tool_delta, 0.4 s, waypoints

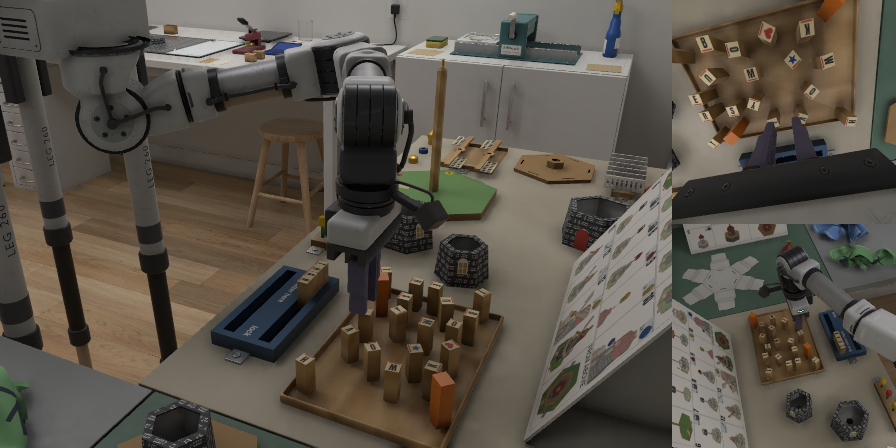R 34 414 660, -1 100 0, -42 0 -91, 23. Camera 495, 0 43 90, 100 0 0

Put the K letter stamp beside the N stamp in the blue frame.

R560528500500500400500
